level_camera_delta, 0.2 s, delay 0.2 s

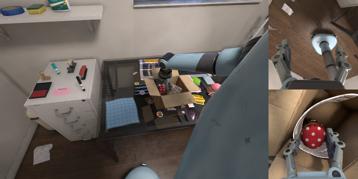R 180 545 480, 9 99 10, 71 0 -70, 64. L -488 293 -12, 0 100 0, 60 0 80, 104. Camera 641, 0 75 66, 100 0 0

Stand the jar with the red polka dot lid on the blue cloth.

R508421498500500500476 L500500499
